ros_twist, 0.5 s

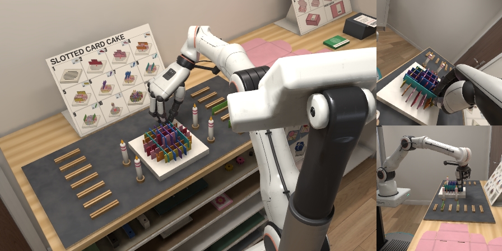R 675 18 92, -2 11 -99, -12 99 11, 0, tips 21 57 176, 33 76 177, 8 76 177, -15 61 79, -31 59 72. Base. Camera -227 401 914, 67 -34 -66, -49 -87 -4

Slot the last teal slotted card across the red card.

twist: {linear: {x: 0.000, y: -0.004, z: 0.070}, angular: {x: 0.00, y: 0.00, z: -0.03}}
gripper: {position: 0.015}
thumb: {thumb_x: 0.000, thumb_y: -0.020, thumb_z: 0.001}
index: {index_x: 0.002, index_y: 0.017, index_z: 0.001}
middle: {middle_x: 0.000, middle_y: 0.017, middle_z: 0.001}
ring: {ring_x: 0.003, ring_y: -0.009, ring_z: 0.009}
little: {little_x: -0.001, little_y: -0.002, little_z: 0.004}
cmd_vel: {linear: {x: 0.000, y: 0.000}, angular: {z: 0.000}}
